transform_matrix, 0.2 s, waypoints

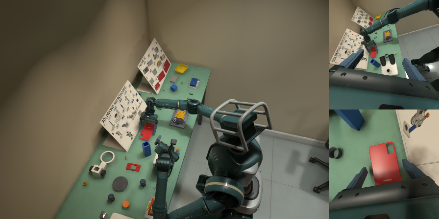R 624 -238 33, 1 51 -86, 100 -1 0, 99. L 366 62 372, 17 -84 -52, -85 15 -51, 110. Base. Camera 131 756 1451, 23 -63 -74, -95 -31 -3
right matrix: 0.012 1.000 0.006 0.624 0.857 -0.014 0.515 -0.238 0.515 -0.001 -0.857 0.033; gripper: 0.099
left matrix: -0.506 -0.846 0.168 0.366 -0.529 0.151 -0.835 0.062 0.681 -0.512 -0.524 0.372; gripper: 0.110
base: 0.000 0.000 0.000

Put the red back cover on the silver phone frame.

right matrix: 0.016 1.000 0.009 0.625 0.857 -0.019 0.515 -0.239 0.515 0.000 -0.857 0.025
left matrix: -0.507 -0.846 0.168 0.366 -0.529 0.151 -0.835 0.061 0.681 -0.512 -0.523 0.372
